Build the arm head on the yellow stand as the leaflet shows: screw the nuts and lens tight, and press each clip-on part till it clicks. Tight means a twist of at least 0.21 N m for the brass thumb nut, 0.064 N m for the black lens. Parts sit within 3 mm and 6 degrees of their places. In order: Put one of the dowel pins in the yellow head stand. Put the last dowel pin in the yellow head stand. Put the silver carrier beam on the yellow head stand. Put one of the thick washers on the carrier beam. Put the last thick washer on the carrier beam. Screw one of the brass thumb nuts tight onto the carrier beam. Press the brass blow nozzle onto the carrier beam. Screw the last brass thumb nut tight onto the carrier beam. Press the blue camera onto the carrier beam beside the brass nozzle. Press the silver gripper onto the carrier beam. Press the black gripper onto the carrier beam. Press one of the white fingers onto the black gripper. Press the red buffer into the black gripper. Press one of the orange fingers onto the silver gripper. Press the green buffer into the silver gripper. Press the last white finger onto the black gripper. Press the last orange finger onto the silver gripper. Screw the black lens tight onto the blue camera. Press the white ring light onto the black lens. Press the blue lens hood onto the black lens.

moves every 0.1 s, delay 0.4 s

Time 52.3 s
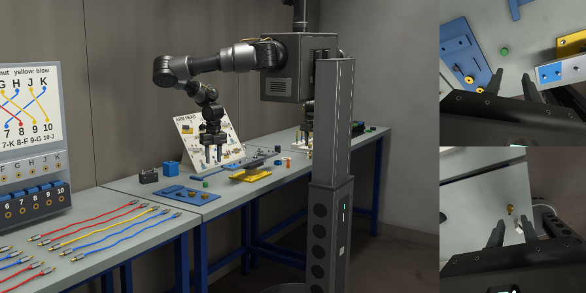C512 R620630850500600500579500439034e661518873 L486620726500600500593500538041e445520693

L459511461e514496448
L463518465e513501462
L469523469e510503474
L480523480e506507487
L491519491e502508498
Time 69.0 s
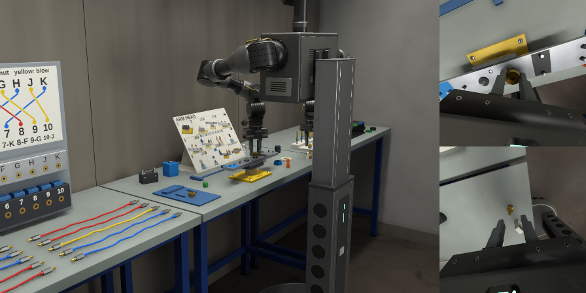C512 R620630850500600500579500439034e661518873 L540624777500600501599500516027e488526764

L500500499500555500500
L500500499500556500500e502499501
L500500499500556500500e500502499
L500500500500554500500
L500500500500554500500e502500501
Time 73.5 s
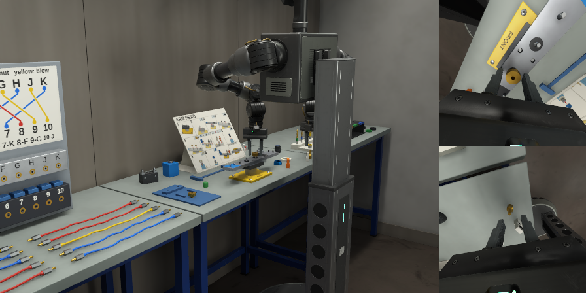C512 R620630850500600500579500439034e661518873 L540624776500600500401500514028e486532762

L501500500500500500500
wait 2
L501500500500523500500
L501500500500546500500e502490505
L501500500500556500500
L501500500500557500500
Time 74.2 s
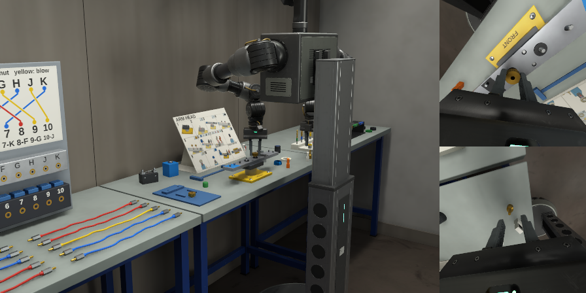C512 R620630850500600500579500439034e661518873 L540624776500600500400500507027e486532762

L501500500500557500500
L500500500500557500500e502499501
L500500500500557500500
L500500500500557500500e501501500
L500500500500557500500e501501500
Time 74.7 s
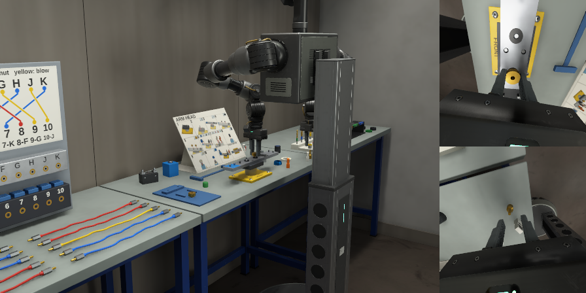C512 R620630850500600500579500439034e661518873 L540624776500600500457500590027e487527764

L500500500500557500500
L500500500500557500500e500503499
L500500500500556500500
L500500500500557500500e501501500
L501500500500557500500e500503499
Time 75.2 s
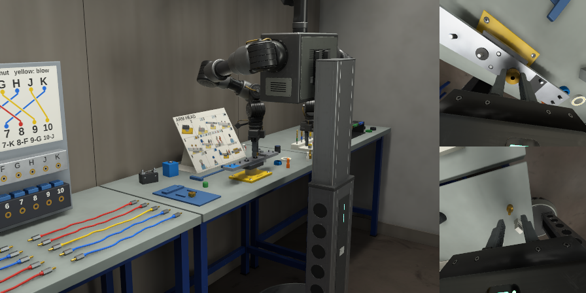C512 R620630850500600500579500439034e661518873 L540624776500600500548500588027e488526764

L501500500500558500500
L501500500500558500500e502497502
L501500500500557500500e500503499
L501500500500556500500
L501500500500557500500e501501500
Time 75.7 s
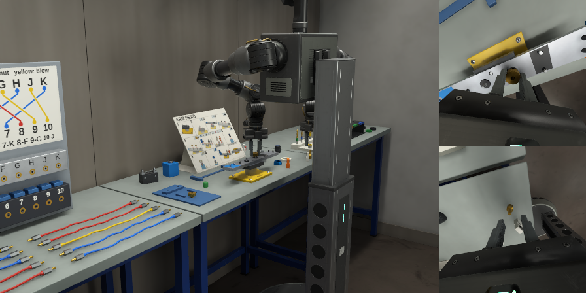C512 R620630850500600500579500439034e661518873 L540624776500600500600500504027e487527764

L501500500500558500500e501502500
L501500500500557500500
L501500500500556500500e502500501
L501500500500558500500e500503499
L501500500500557500500
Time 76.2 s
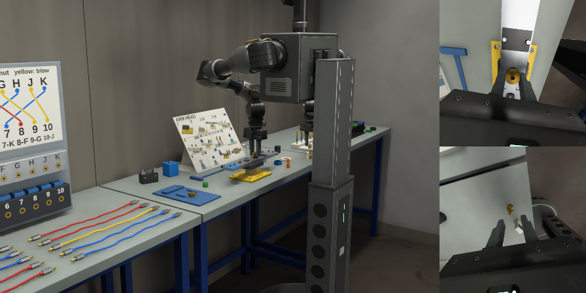C512 R620630850500600500579500439034e661518873 L540624776500600500554500416027e487527764

L501500500500557500500e499502499
L501500500500553500500
L501500500500539500500
L501500500500521500515
L501500500500508500500
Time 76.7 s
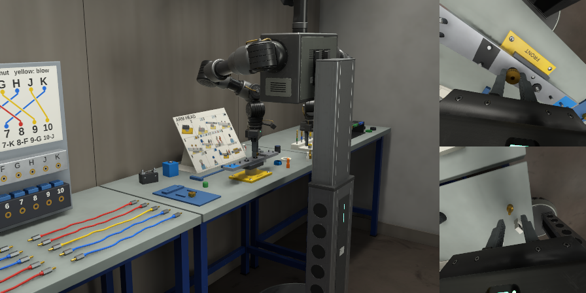C512 R620630850500600500579500439034e661518873 L540624776500600500455500411027e487527764

hold
hold
L499500499500496500500
L499500499500477500500
L499500500500456500500
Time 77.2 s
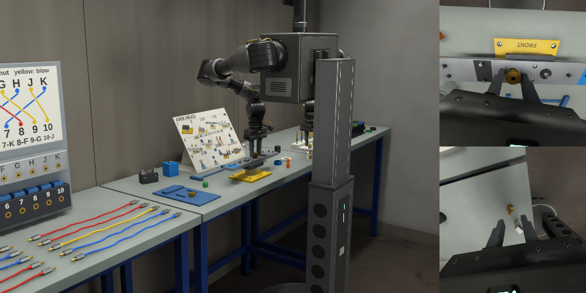C512 R620630850500600500579500439034e661518873 L540624777500600500424500435042e488526765

L500500500500445500500
L500499500500443500500
L500500499500443500500
L500500500500443501500e500501500
L500500500500443501500
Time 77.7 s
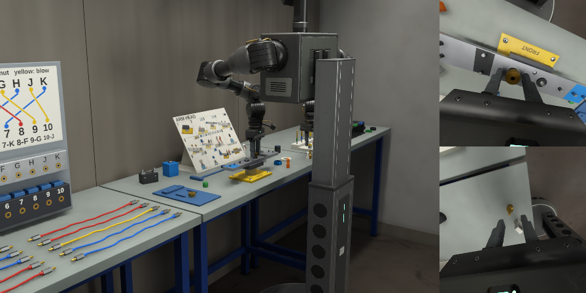C512 R620630850500600500579500439034e661518873 L540624777500600500468500405042e487529763

L500500500500443500500e501501500
L500500499501443500500e500497501
L500499500501443500500
L500500500500443500500e500503499
L500501499500443500500e501497502
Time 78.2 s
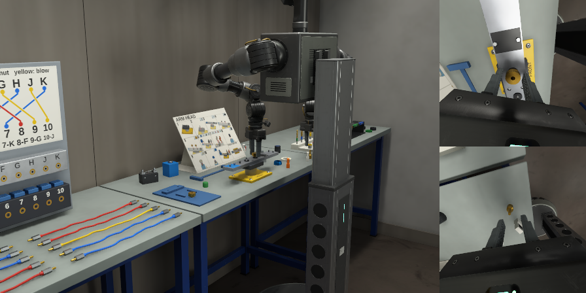C512 R620630850500600500579500439034e661518873 L540624776500600500573500432042e486532762

L500500500500443500500
L500499500500443500500e500502499
L500500500500443500500e501499501
L500500500500444500500
L500500499500443500500e501499501
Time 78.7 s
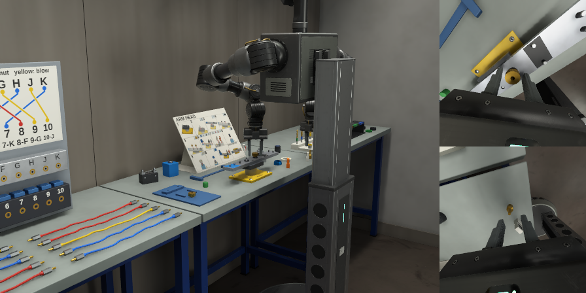C512 R620630850500600500579500439034e661518873 L540624776500600500596500530042e486531762

L500500499500442500500e502495503
L500499500500443500500
L500500500500444500500e500500500
L500500500500444500500e501498501
L500500500500443500500
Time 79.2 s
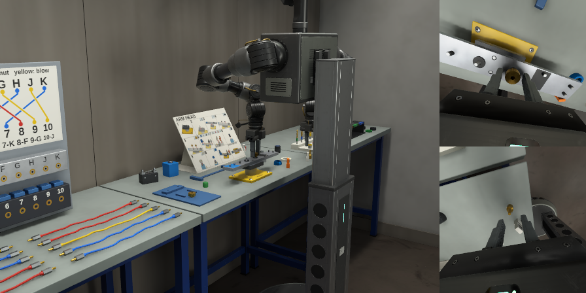C512 R620630850500600500579500439034e661518873 L540624776500600500523500597042e486531762

L500500499500442500500e500501500
L500500499500443500500e500496502
L500500500500443500500
L500500500500446500460
L500500500500462500460
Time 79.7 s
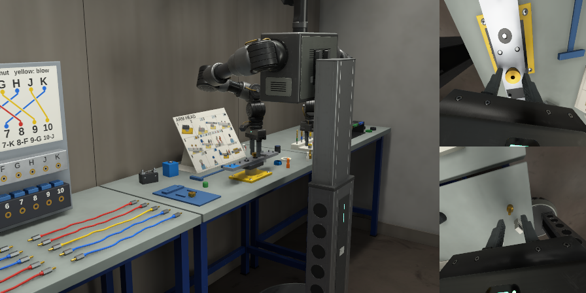C512 R620630850500600500579500439034e661518873 L540624776500600500435500576042e486532762

L499500500500480500460
L500500499500492500462
hold
hold
hold
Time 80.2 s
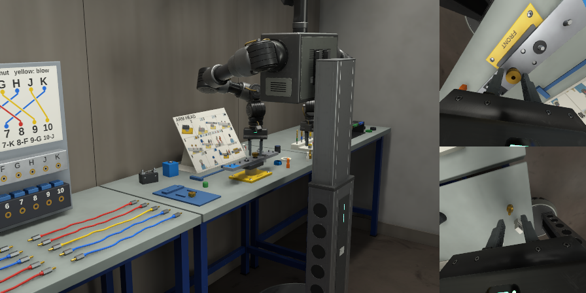C512 R620630850500600500579500439034e661518873 L540624777500600500400500507027e486534761

hold
L501500499500524499500e501493503
L501501499500547500500
L501501499500556500500
L500501499499556500500
L500501499499557500500e503488506
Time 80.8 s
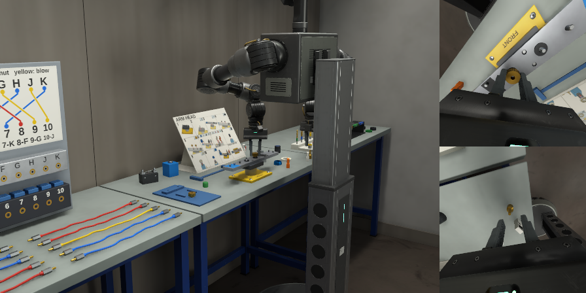C512 R620630850500600500579500439034e661518873 L540624777500600500404500529027e486533761

L500501500500557500500
L500501500500558500500e502497502
L500501500499557500500
L500501500499557500500e501499501
L500501500500557500500e499504498
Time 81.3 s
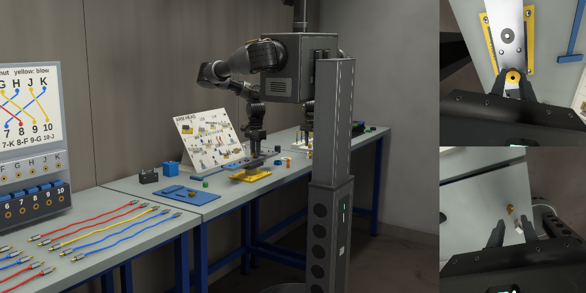C512 R620630850500600500579500439034e661518873 L540624776500600500476500597027e487527764

L500501500500557500500
L500501500500557500500e503498502
L500501500500556500500e500503499
L500501501500557500500
L500501501500557500500e501502500
